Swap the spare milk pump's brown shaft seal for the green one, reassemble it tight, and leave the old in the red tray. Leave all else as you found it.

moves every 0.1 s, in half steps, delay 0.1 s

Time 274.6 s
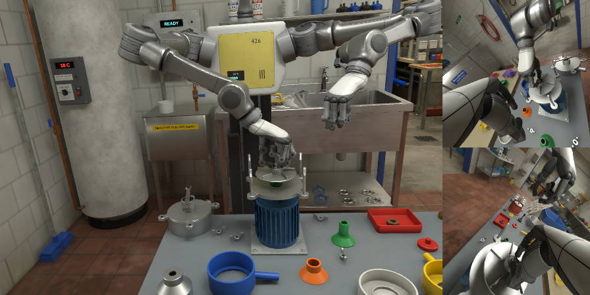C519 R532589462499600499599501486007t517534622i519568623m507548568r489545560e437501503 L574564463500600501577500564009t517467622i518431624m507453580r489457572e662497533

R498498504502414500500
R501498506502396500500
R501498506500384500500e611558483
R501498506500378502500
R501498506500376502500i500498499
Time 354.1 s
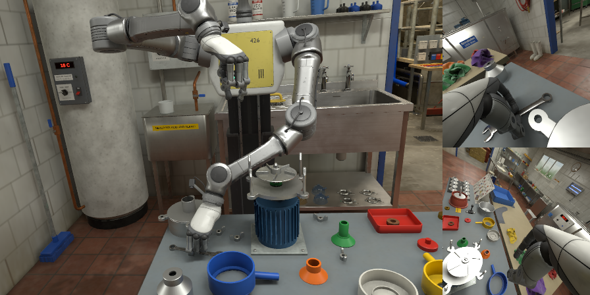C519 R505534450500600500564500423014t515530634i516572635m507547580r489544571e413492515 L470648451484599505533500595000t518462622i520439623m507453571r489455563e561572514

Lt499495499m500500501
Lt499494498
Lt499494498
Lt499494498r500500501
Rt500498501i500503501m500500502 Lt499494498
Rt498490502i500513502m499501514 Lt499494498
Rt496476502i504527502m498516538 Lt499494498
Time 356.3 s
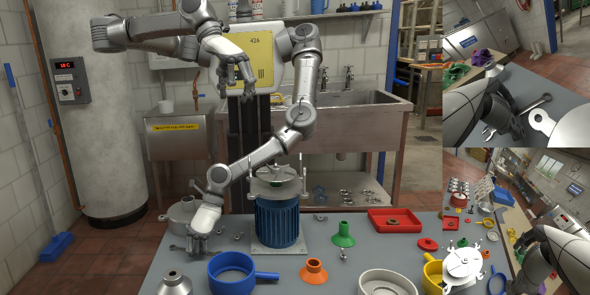C519 R506534450500600500564500423061t512512634i525591635m507587635r489544571e414492515 L470649451484599505533500595005t517465622i519435623m507453573r489455565e561572514

Rt502509500i500489500m500495500 Lt500502500i500499501m500500505r500501505
Rt501507500i500495500m500495500
Rt500502500i500495500 Lm499500502
Rt500502500i500497500 Lt500499500m499500502r500500501
Rt500502500m500498500
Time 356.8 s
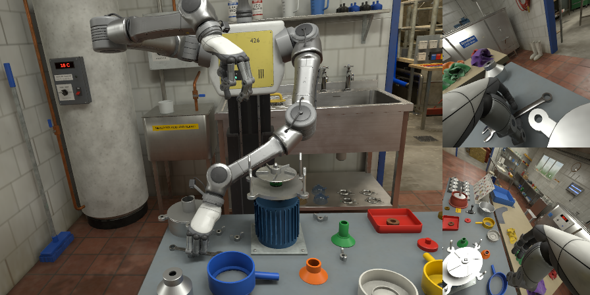C519 R506534450500600500564500423036t514524634i525577635m507576635r489544571e413492515 L470649451484599505533500595011t516469622i518432624m507453579r489457571e561572514

Rt501514497i499493498m500493498r500500498 Lm500500501
Rt500501500i500499500m499500500r500500501 Lt500499500i499499500
Rm500502501r500500501
Ri501503501m500504501
L502494502
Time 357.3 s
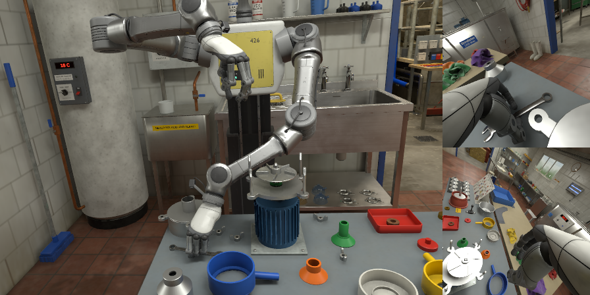C519 R506534450500600500564500423030t515528634i525574635m507574635r489544571e413492515 L470649451484599505533500595010t517468622i518431624m507453580r489457571e561572514

L502486502
L502470502
L502452504i500501500
L501432506e521472472
L501416508500502498500
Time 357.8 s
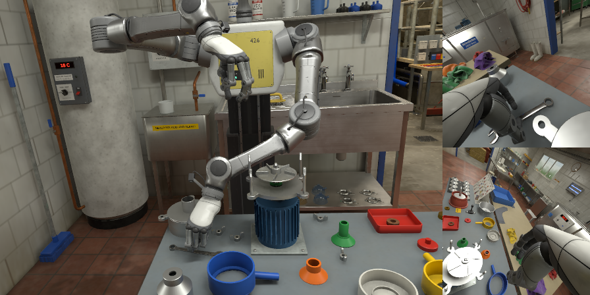C519 R506534450500600500564500423032t515526634i526575635m507575635r489544571e413492515 L470642451484599505532500595010t517468622i518431624m507453580r489457571e564570512

L496420522500506496500
L492440545497510494500
L489466555497512494500
L491488553499510494500
L495498535500506496500
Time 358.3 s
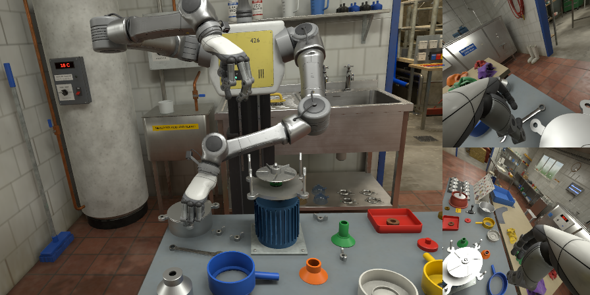C519 R506534450500600500564500423032t515526634i526575635m507575635r489544571e413492515 L469627459487599504539501592009t517468622i518431624m507453580r489457571e570565507

L498500516500504498500
Le495492494
hold
hold
hold
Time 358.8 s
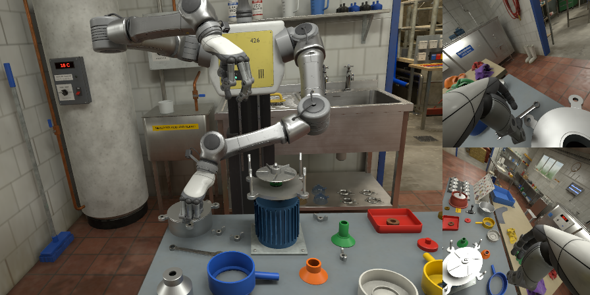C519 R506534450500600500564500423032t515526634i526575635m507575635r489544571e414492515 L468628462489599504541500591009t517468622i518431624m507453580r489457571e570565507

hold
hold
L504498502
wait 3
Lt500501501i500498502m500500501
Lt498509507i499487508m499499514
Lt495524512i500473512m498484538
Lt494534509i505465508m498451550
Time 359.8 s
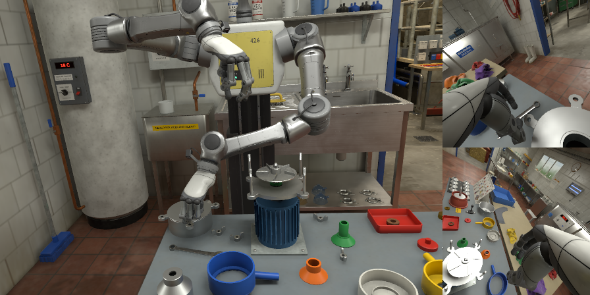C519 R506534450500600500564500423032t515526634i526575635m507575635r489544571e413492515 L468628462489599504541500591014t516470625i518427628m506454584r489457571e570565507

Lt494532503i505472502m499439538
Lt497520499i507485499m502456515
Lm503477502
Li503499500
Lt500499500m501500500
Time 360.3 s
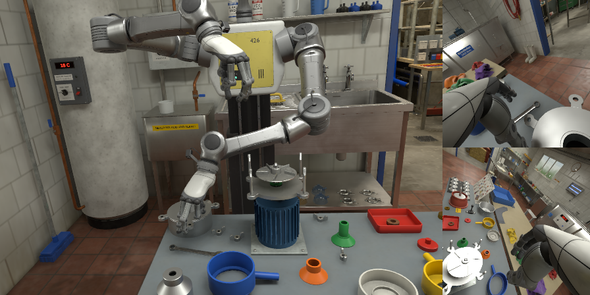C519 R506534450500600500564500423032t515526634i526575635m507575635r489544571e413492515 L468628462489599504541500591102t509509633i525389635m506392636r489457571e570565507

L503494506t501496500i500502500m500507499
L501488510t501493500i500507500m500510499
L500480518500502498500t501491500i500509500m500510500
L497474528t502490501i500510500m500510501
L494466543498506496500t502490500i500510500m500511500
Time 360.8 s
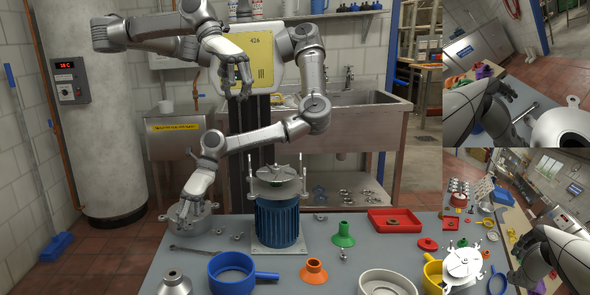C519 R506534450500600500564500423032t515526634i526575635m507575635r489544571e413492515 L468626464489599504541500591089t510502634i525396635m507399635r489457571e570564507

L491460553497508494500t502490500i500510500m500511500
L490458559497510492500t502490500i500510500m500505500
L488460563497510492500t501496500i500505500m500505500e489482489
L488468563495512492500t501496500i500505500
L488480561495512492500t500501500i500501500m500501500
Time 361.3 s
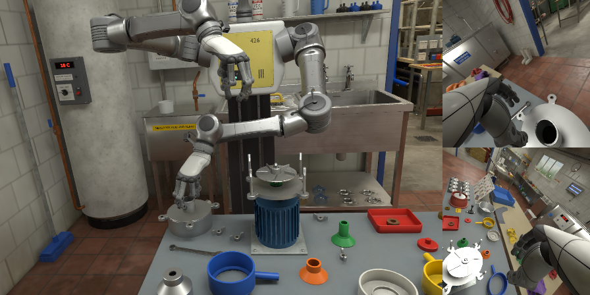C519 R506534450500600500564500423032t515526634i526575635m507575635r489544571e413492515 L466617477494600502547501588060t512487634i525411635m507411635r489457571e570562505

L491494553497510492500t500495500i500503500m500502500r500500499
L494506543497508494500t500499500m500501500r499500500
L497512528500506496500t500499500i500501500r500500501
L500516516t500495500i500503500m500503500r500500499
L501512506t500499500i500501500m499500500r501500500
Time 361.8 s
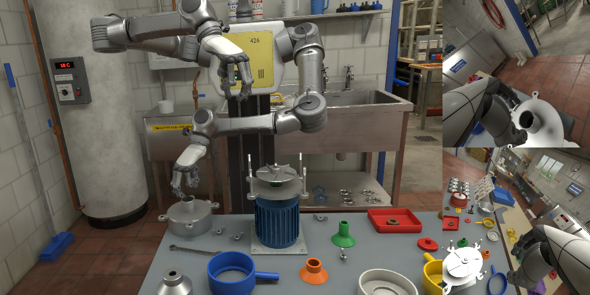C519 R506534450500600500564500423032t515526634i526575635m507575635r489544571e414492515 L463616489500600499554501584055t513485634i525414635m507414635r489457571e567563506

L502508502m500499500
L502502502r500500501
L502500502
hold
hold
L502506504
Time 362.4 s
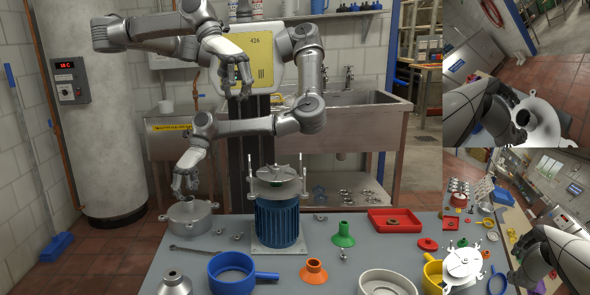C519 R506534450500600500564500423032t515526634i526575635m507575635r489544571e414492515 L463618489500600500554500584053t513484634i525415635m507414635r489457572e567564507

L502514504
L502530504e499508506
L502540502e499510508
L502542502
L502536502
